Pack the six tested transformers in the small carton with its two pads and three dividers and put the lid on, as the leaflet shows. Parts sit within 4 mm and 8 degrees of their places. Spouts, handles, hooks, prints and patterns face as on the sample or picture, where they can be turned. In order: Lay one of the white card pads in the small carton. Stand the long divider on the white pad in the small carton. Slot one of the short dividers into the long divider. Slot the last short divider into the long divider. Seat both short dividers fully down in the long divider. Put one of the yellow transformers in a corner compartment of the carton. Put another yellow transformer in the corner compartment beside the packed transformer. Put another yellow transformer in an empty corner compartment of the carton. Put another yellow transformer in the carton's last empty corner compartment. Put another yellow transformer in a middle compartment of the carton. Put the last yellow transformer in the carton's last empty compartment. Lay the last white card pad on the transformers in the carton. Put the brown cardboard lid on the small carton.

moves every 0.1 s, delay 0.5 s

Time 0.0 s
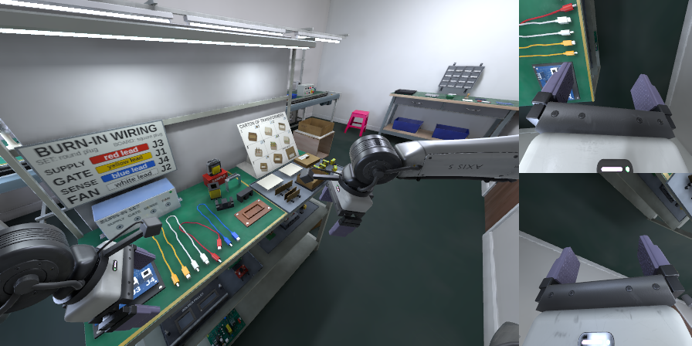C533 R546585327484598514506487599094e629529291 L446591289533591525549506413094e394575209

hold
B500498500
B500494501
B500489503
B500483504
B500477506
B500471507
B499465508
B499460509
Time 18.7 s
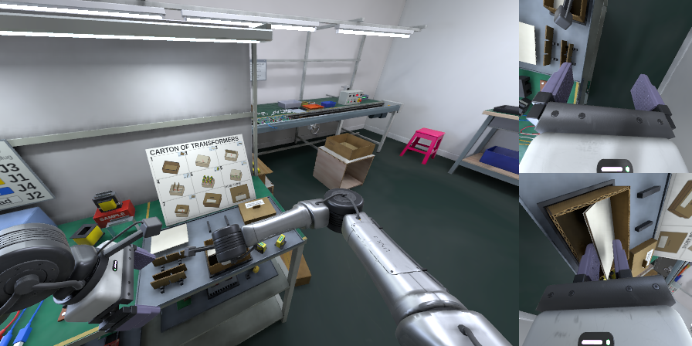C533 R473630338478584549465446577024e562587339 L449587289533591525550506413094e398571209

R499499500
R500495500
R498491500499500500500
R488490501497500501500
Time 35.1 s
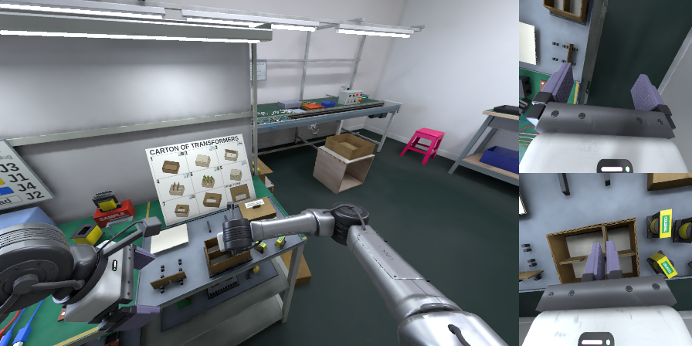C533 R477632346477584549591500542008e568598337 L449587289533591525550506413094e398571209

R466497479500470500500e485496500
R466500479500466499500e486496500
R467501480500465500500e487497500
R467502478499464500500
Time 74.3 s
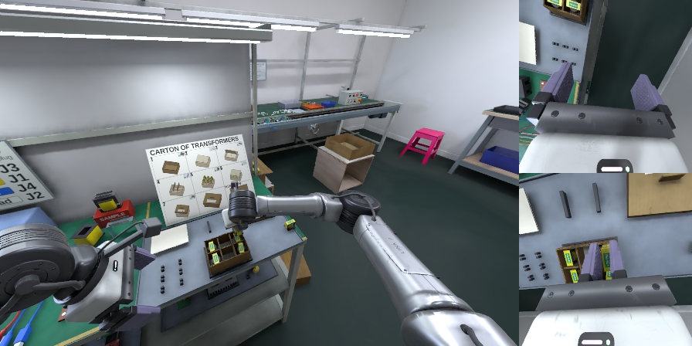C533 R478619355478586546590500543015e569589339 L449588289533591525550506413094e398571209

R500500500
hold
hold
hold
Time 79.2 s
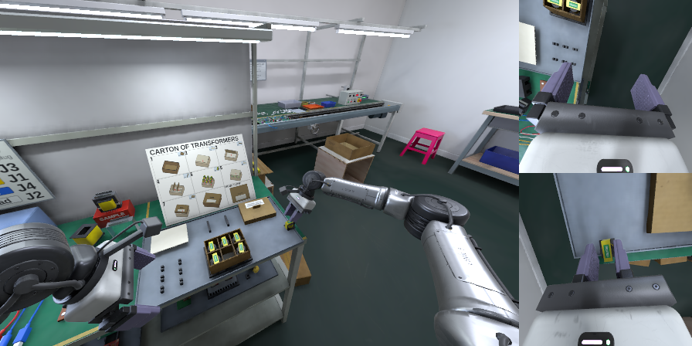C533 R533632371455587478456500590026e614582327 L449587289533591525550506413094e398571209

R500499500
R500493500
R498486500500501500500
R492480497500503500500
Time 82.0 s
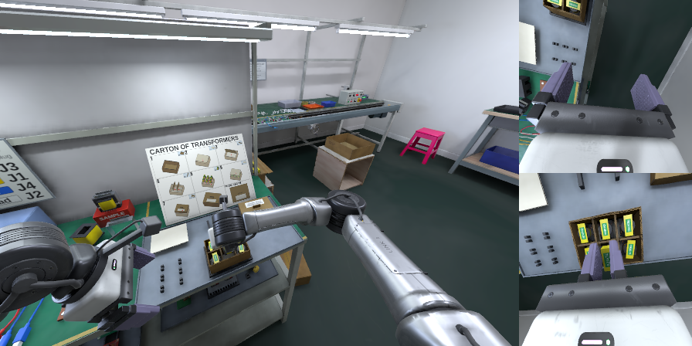C533 R474620340479586546591500541015e563588339 L449587289533591525550506413094e398571209

R500519500499500500500
R500517500
R500514500
R500509500
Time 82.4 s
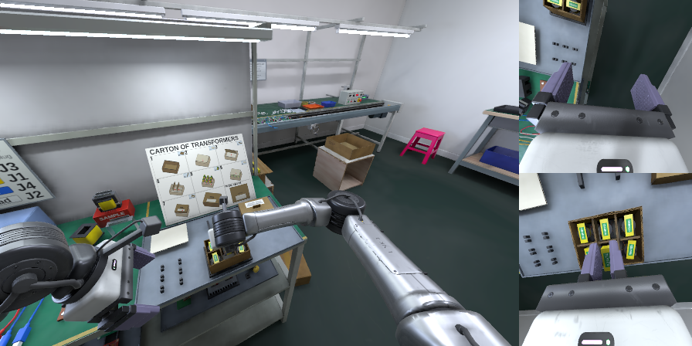C533 R474622340479586546591500542015e563588339 L449587289533591525550507413094e398571209

R500505500
hold
R500501500
hold
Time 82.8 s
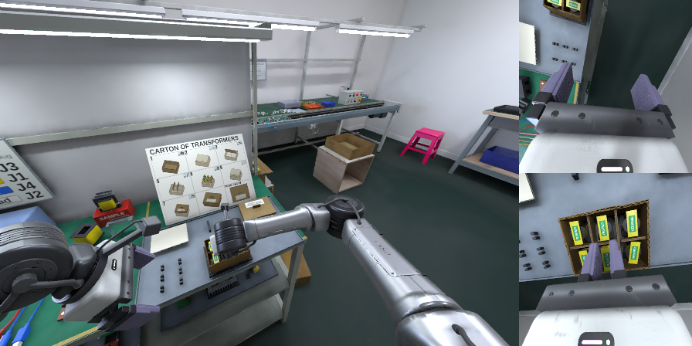C533 R474630340479587545591500542015e563592339 L449587289533591525550506413094e398571209

hold
R500500500500500500504
hold
R500499500
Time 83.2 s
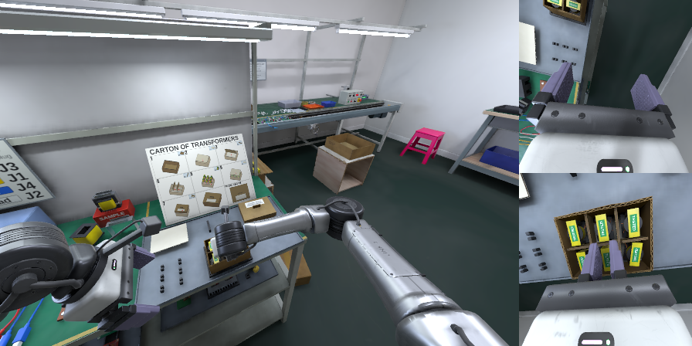C533 R474632340479587545591500542015e563593338 L449587289533591525550506413094e398571209

R500497500
R501495501
R507494503
R515495504
R522497506
R523499506
R518501505
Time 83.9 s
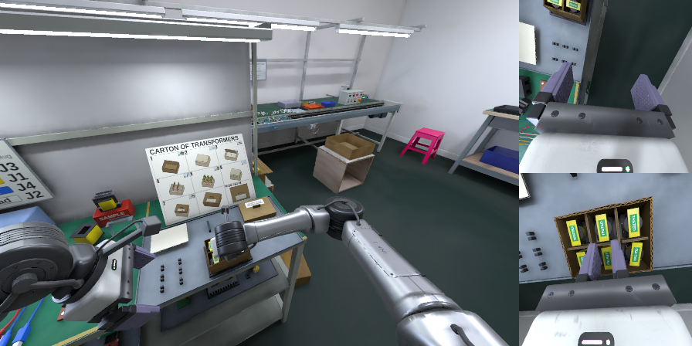C533 R474631340479587545591500542019e563593338 L449587289533591525550506413094e398571209

R510502503
R504501502
hold
R500500500
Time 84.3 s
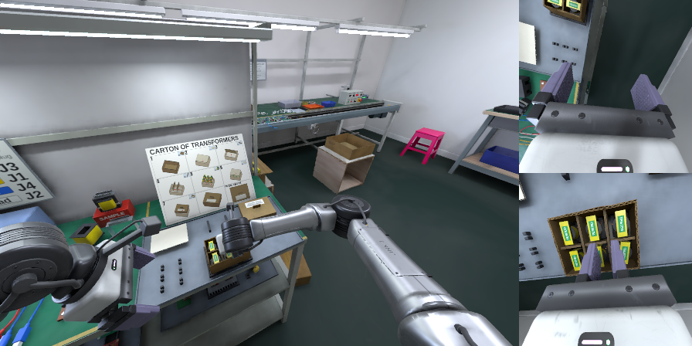C533 R480629341479587545591500542019e569592339 L449587289533591525550506413094e398571209

hold
hold
R501502500
R501503500
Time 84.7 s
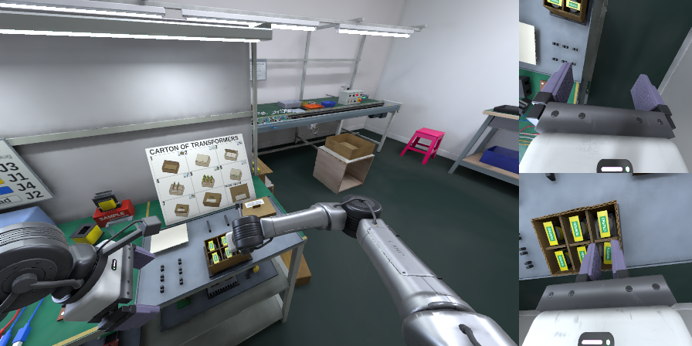C533 R485630343479587545591500542019e575591338 L449587289533591525550506413094e398571209

R501505500
R500506500
R500506500
R500505500
R500503500
hold
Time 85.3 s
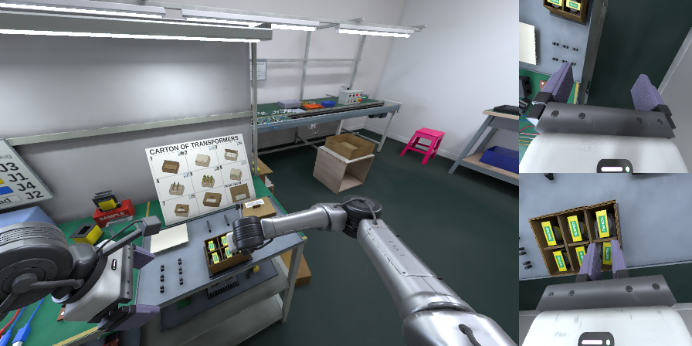C533 R485631343479587545591500542019e575592338 L449587289533591525550506413094e398571209

R500500500500500500495
hold
hold
hold
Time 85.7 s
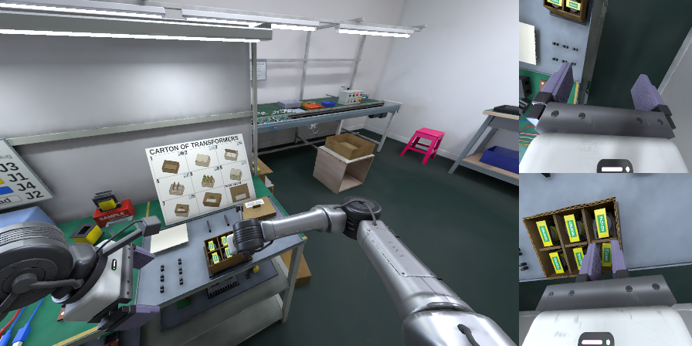C533 R485633343479587545591500542019e575593338 L449587289533591525550506413094e398571209

hold
hold
R500500499
R500499498
R500499498
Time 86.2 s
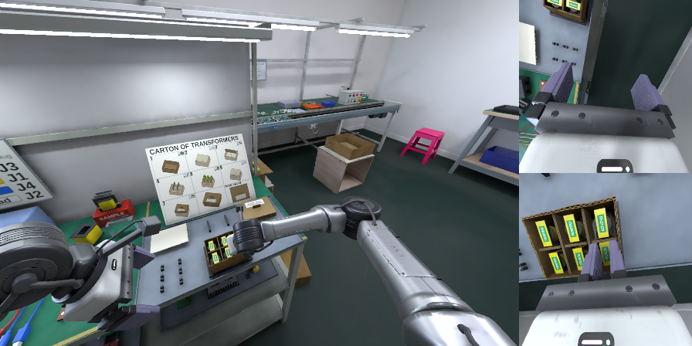C533 R485633343479587545591500542016e575593338 L449587289533591525550506413094e398571209

R500500498500500500503
hold
hold
hold
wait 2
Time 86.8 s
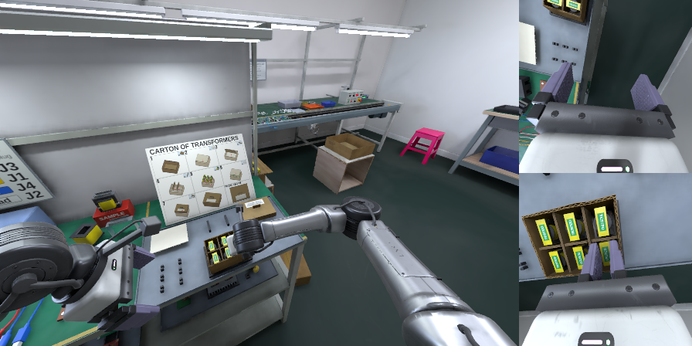C533 R485633342479587545591500542015e575593338 L449587289533591525550506413094e398571209

hold
R501497500e500496500
R501493500e500492501
R500489500e499493501
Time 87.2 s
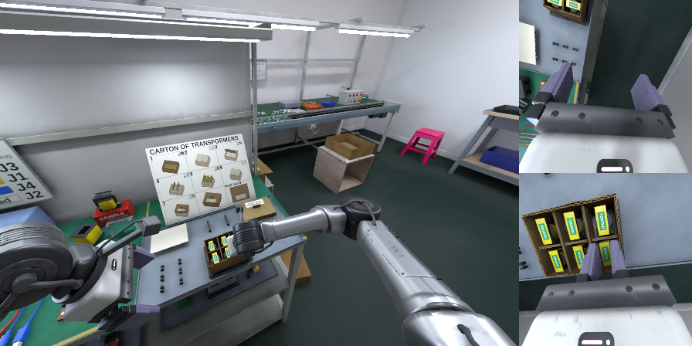C533 R485633342479587545591500542018e575593338 L449587289533591525550506413094e398571209

R498488500
R486488500500497498500
R472491500499493496517
R460495499498485492500
R455499498498477488500
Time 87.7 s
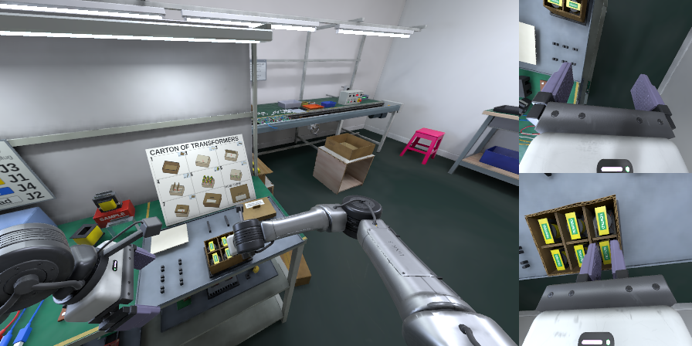C533 R486632342479587545591500542018e575592338 L449587289533591526550506413094e398571209

R454502498499473486500
R456503499500472485500
R458503499502471485500
R459503500504471485500
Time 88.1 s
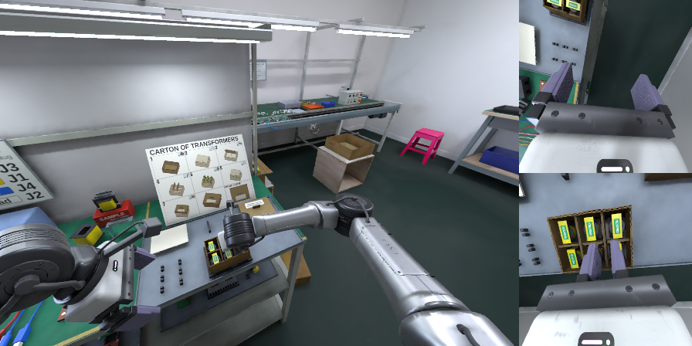C533 R478627342480588543588497548019e569591339 L449588289533591525550506413094e398571209

R459503500507471486500
R459503500508471487500
R459503501509471489500
R460503501511471490500
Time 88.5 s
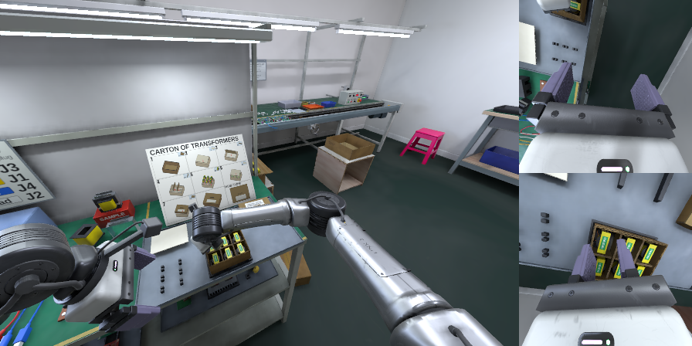C533 R458628341484593534560481578035e549588338 L449588289533591525550506413094e398571209

R462503501512472492500
R464502501511473493500
R470501501509478495500
R478501501508484497500
